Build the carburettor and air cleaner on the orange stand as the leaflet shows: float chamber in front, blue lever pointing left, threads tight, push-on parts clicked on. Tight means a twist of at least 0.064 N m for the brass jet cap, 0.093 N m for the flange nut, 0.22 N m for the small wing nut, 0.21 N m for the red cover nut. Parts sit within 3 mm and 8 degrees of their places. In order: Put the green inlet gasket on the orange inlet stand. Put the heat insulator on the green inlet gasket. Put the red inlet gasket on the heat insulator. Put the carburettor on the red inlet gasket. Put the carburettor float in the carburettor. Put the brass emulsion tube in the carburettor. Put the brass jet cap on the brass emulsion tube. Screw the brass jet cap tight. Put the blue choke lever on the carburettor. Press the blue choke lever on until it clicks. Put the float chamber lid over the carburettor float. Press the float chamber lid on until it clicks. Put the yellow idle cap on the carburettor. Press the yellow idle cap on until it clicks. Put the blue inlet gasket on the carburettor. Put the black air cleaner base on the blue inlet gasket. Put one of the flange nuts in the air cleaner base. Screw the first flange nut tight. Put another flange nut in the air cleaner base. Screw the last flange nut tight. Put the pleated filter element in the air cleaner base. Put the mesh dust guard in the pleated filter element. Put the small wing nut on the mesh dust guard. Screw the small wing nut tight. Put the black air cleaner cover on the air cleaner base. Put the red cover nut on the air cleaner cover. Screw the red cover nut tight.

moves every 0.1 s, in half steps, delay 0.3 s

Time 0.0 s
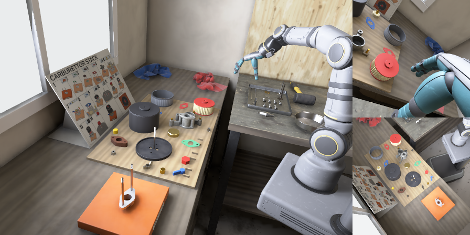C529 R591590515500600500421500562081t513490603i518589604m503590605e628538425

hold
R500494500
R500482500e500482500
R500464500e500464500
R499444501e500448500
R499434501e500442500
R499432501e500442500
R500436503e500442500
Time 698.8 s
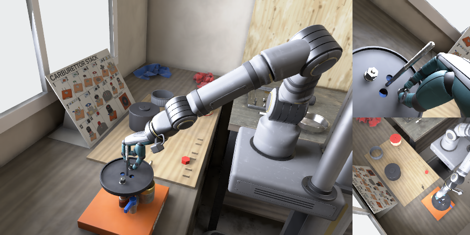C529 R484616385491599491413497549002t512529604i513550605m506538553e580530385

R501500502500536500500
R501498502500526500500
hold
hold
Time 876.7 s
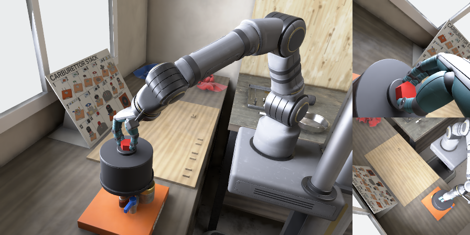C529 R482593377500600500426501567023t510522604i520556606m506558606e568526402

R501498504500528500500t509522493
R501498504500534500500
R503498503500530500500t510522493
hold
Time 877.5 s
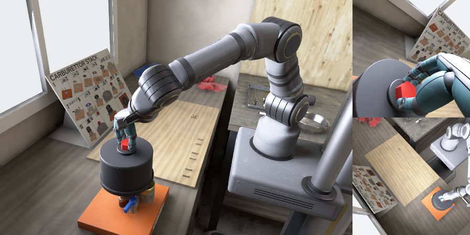C529 R481593378500600500439500579023t511521604i520555606m505558606e565529400

R501498502500500500500
hold
Rt511522492
hold
R501498502500500500500
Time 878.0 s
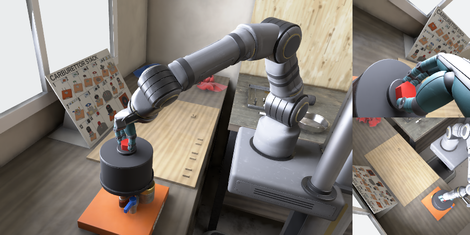C529 R481593378500600500440500580023t511521604i520555606m505558606e565529399

hold
hold
hold
Rt511521493
R501498504500498500500t506510498i499495499m499494498
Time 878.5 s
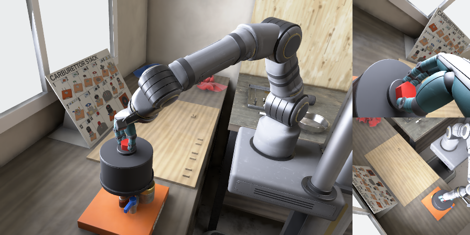C529 R481593378500600500438500579023t511522604i520555606m505558606e565529399

R503498503498496501500t499500500i500501500m500500501
R503494503t500499500m500501500
R503486503t500499500i500502500m500502500
R501470502499498498500t501498500i500502500m500502499
R501450502t501497500i500503500m500503500
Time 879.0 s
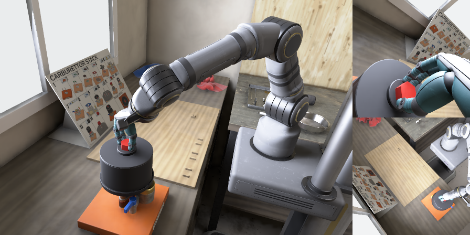C529 R481593378500600500437500578025t510520604i520557606m505559606e565529400

R501428502t501492500i500509499m500508499
R501414502500500500500t501489500i500512499m500510499
R499420503t501491500
R499438503t501495500i500505500m500503500
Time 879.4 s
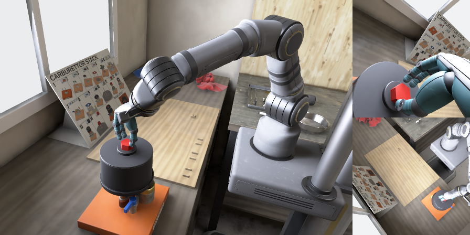C529 R482589378500600499436501577031t511518604i520560606m505562606e566528401

R500464504m500501500
hold
R501492502
hold
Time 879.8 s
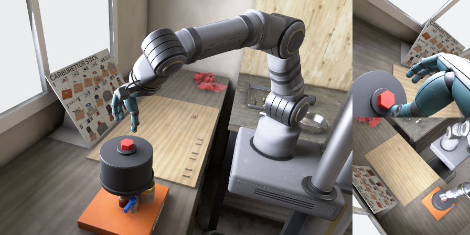C529 R482577378500600499436501577050t512508604i520571605m505571605e567527402

R501498502
hold
R502500506t500497500i500502500m500502500
R508498520500498500500t500492500i500508500m500508500
R515494539500496500500t500487500i500513500m500513500
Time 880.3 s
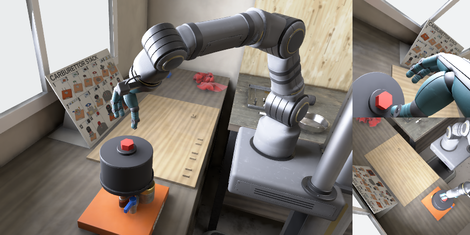C529 R482576378500600499436501577051t512508604i520571605m505571605e567527402

R528488566500494500500t500484499i500512500m500516500
R539484590500492500500
R550482611500488500500i500506499
R557482624500486500500
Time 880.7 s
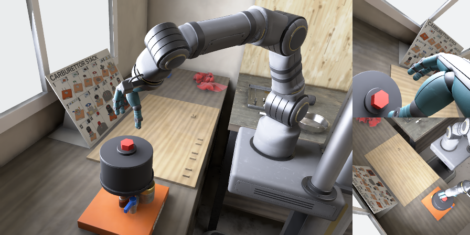C529 R483575380500600500435500576070t512498605i520581606m506581605e568525403

R556482622500486500500
R552484611500488500500
R539488590
R531490567500494500500
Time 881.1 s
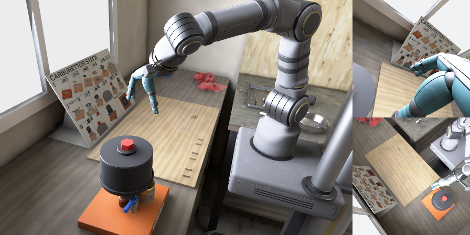C529 R490573397500600499431500572081t512490603i520589604m506589605e579519413

R517494543
hold
hold
hold
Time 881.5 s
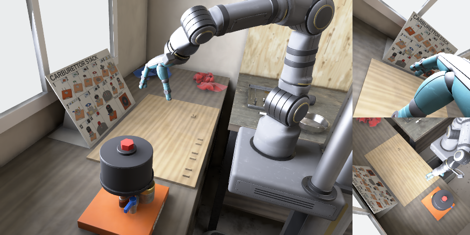C529 R497571410500600499427500569081t512489603i520589604m506589605e590516422

hold
hold
hold
hold
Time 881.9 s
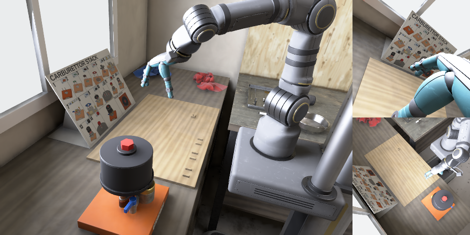C529 R498571412500600499427500568081t512489603i520589604m506589605e592515423

hold
hold
hold
hold
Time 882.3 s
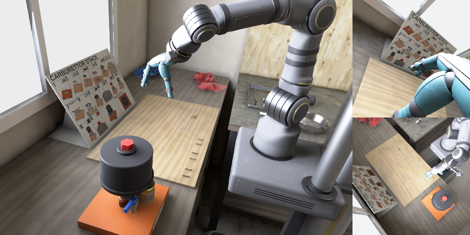C529 R498571412500600499427500568081t512489603i520589604m506589605e592515423

hold
hold
hold
hold
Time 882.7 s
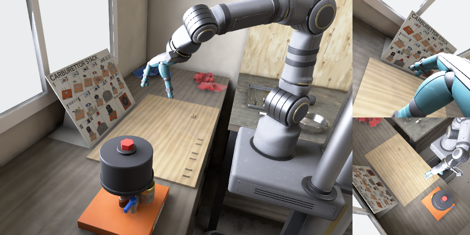C529 R498571412500600499427500568081t512489603i520589604m506589605e592515423

done
